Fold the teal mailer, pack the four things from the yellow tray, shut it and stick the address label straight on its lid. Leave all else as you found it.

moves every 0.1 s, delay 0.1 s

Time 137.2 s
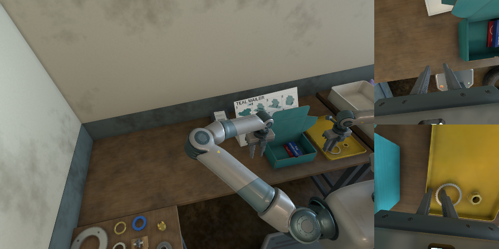C544 R683771448500600500598500517026e760679420 L567735421500600500599500517039e495651379

R500499499
hold
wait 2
R500497499
R500490499
R500481499
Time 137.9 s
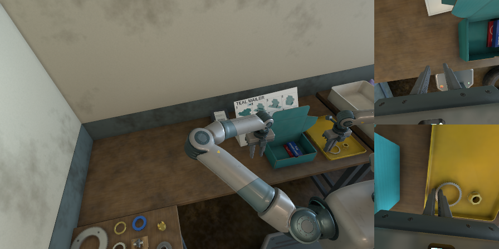C544 R683771448500600500598500517008e760679420 L567735421500600500599500517039e494651379

R500471499
R499466499
R499473499
hold
hold
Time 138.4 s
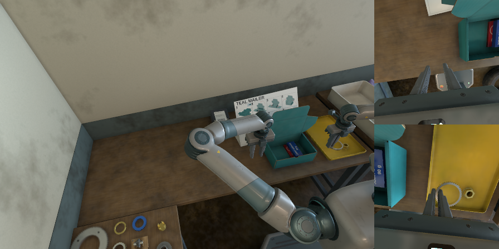C544 R683760448499600500598501517008e761674418 L567735421500600500599500517039e495651379

hold
hold
hold
R500479501e498487499
R498459504
R491445511
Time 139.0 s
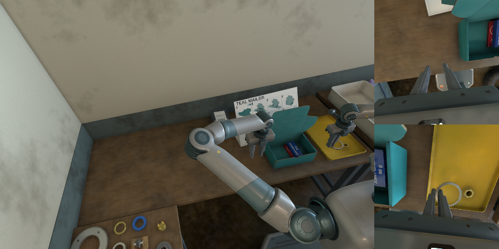C544 R683758448500600500598500517008e761673418 L567735421500600500599500517039e494651379

R481445516
R464459520500501499500
R449475519e453481531
R438490510e446486534
R432498501e442489533
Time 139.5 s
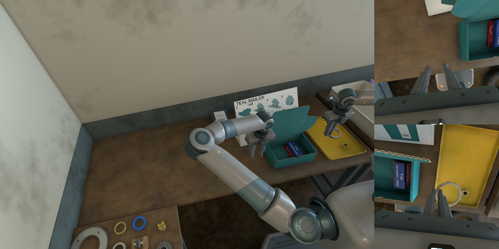C544 R673739455500600500599500517008e751663423 L567735421500600500599500517039e495651379

R431502493e442493530
R431502491e441494527
R431503490e439498525
R430503491e437499522
R430503490e435500519
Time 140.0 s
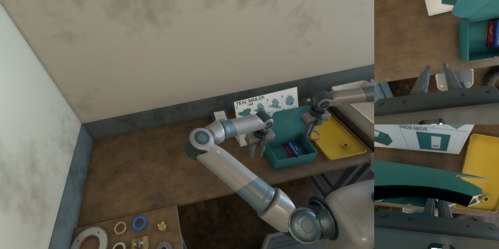C544 R644740453501600500599499516008e725659435 L567735421500600500599500517039e495651379

R430503490e434502516
R431505490e435502512
R435511491
R447527493
R462544495
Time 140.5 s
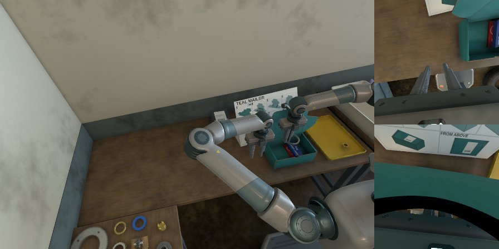C544 R614742448501600500599499516008e697659441 L567735421500600500599500517039e495651379

R480557497
R492561498e486539508
R499554499e493533506
R501542499e495526504
R501524499e497516502
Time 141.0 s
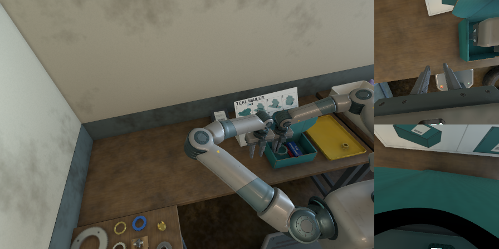C544 R604766447500600500599500516008e685674444 L567735421500600500599500517039e495651379

R501511499e499509501
Re500503500
hold
hold
hold
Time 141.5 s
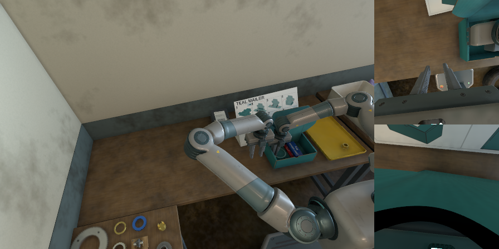C544 R604771447500600500599500517008e684676444 L567735421500600500599500517039e494651379

hold
hold
R502499499
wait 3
R501499500500500500511
hold
hold
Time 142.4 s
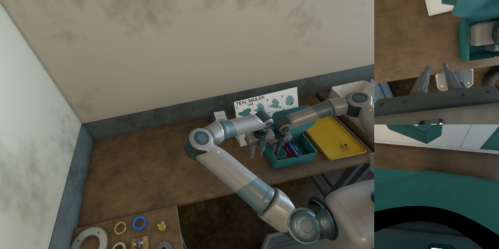C544 R604771447500600500599500517019e685676444 L567735421500600500599500517039e494651379

R501499499
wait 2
R501496499
R501482499
R501464499
R501447499
R503439499e508466494
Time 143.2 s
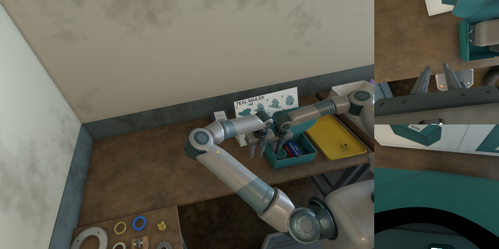C544 R604764447500600500599500517019e685673444 L567735421500600500599500517039e494651379

R514442499e517466493
R527452500500500500504e529472493
R545470501e545483493
R558485501500500500504e556491492
R567495501
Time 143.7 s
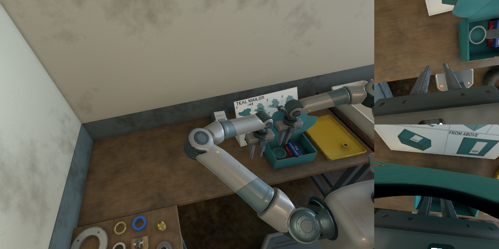C544 R614744448500600501599500517026e695660441 L567735421501600500599499517039e494651379

R569498501499500500503
R569499501
R569500501500500500503e563504481
R569500500
R569499500500500499503
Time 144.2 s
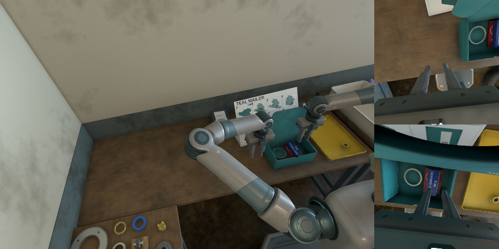C544 R643744450499600501599501517032e723660436 L567735421500600500599500517039e494651379

R569499501
R568499501e556509470
R568500501e554509467
R568499501500500500505e552510464
R568500501e550512462
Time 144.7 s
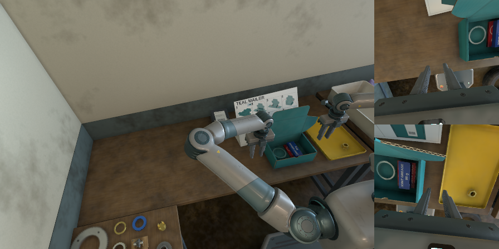C544 R672744451499600500599501517040e749663424 L567735421500600500599500517039e494651379

R568499501500500499503e547513461
R568499501e542514461
R567499501e538513461
R560499501
R549499500
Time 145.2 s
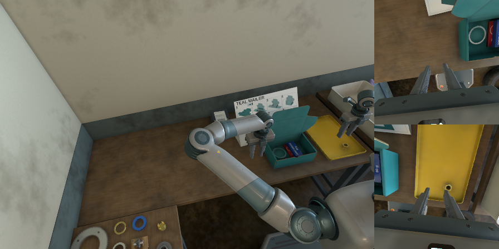C544 R703744453499600500599501517043e773670404 L567735421500600500599500517039e494651379

R531499499
R515499499500500499503
hold
hold
R499499499500500500500
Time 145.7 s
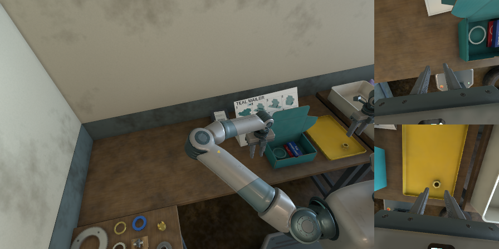C544 R711744453500600500599500517046e777672400 L567735421500600500599500517039e495651379

hold
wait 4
R498499499
hold
R498499499
hold
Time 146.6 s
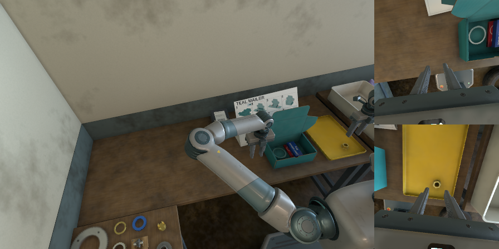C544 R711744453500600500599500517046e777672400 L567735421500600500599500517039e495651379

hold
hold
R500516499
R500534499
R500551499e498516507
R500556499e497517508
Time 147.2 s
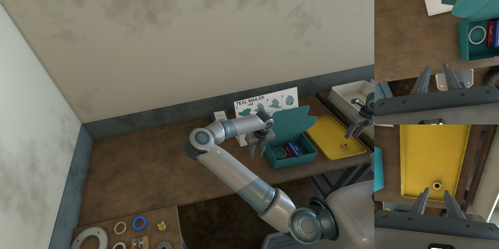C544 R711751453500600500599500517046e777674400 L567735421500600500599500517039e495651379

R500551498
R500540498
R500523499
R500510499
hold
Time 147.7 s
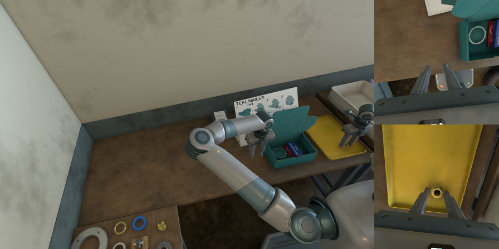C544 R711769453500600500599500517046e776680403 L567735421500600500599500517039e494651379

R499499499500500500493
hold
hold
R500499499500500500493
hold
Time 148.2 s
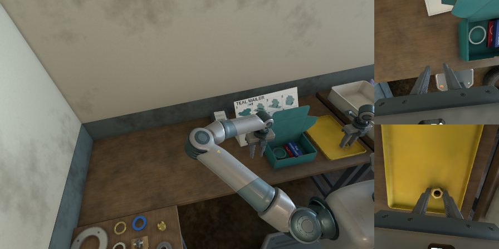C544 R711769453500600500599500517032e776681403 L567735421500600500599500517039e495651379

R500499499500500500493
hold
R499499499500500500493
hold
R499499499501500500493
R500497499
R500490499
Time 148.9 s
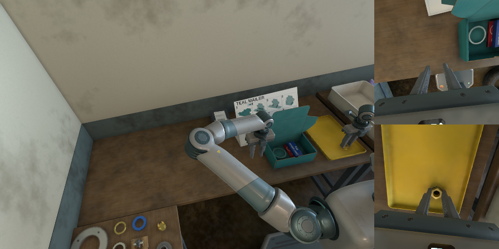C544 R711769453500600500599500517030e776681403 L567735421500600500599500517039e495651379

R500481499
R499471499
R499466499
R499473499
hold
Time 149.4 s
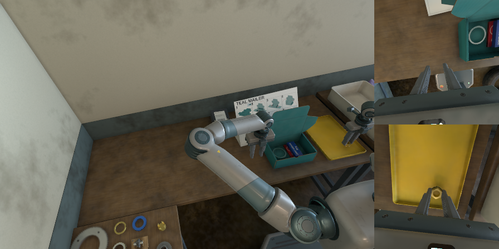C544 R711761453500600501599500517030e777678401 L567735421500600500599500517039e495651379

hold
hold
hold
R491481500e493489507
R480465502e487481513
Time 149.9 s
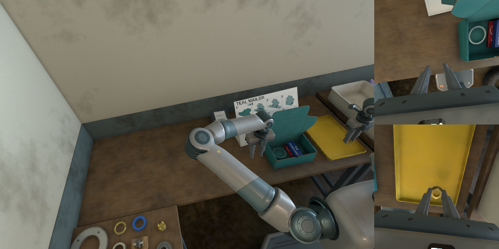C544 R711757453500600500599500517030e777677401 L567735421500600500599500517039e494651379

R465454504e479475522
R454456505e470473530
R445465506
R439476507
R435485507
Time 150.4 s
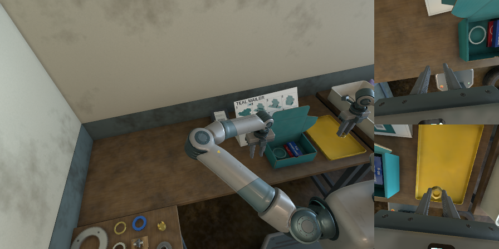C544 R694742455500600500599500517030e768668409 L567735421500600500599500517039e495651379

R432492505e448484541
R431495502500500500500
R431497499
R431499495
R432500493e443493530
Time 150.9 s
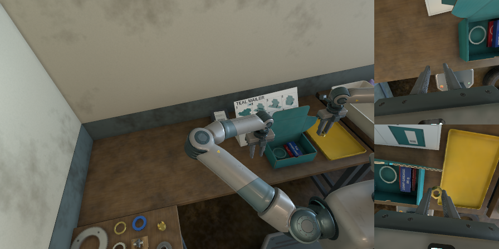C544 R665739456501600500599499517030e747661425 L567735421500600500599500517039e495651379

R432501492e442494527
R432501491e440494524
R432501491e439496521
R432502490e439497518
R433505491
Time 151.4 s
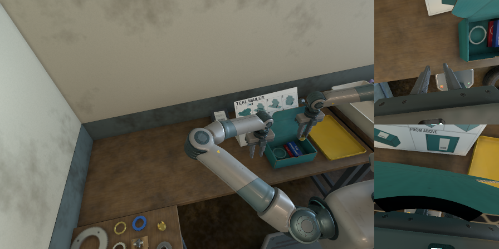C544 R636739452501600500599499517030e721658436 L567735421500600500599500517039e495651379

R437512491
R450528493
R465544495
R482557497e477533510
R493559499
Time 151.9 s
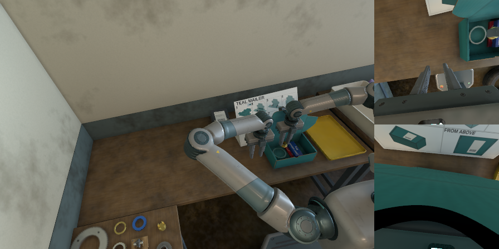C544 R614750449501600500599499517030e697662441 L567735421500600500599500517039e495651379

R499552499
R501540499
R501523498
R501510498
R501502499
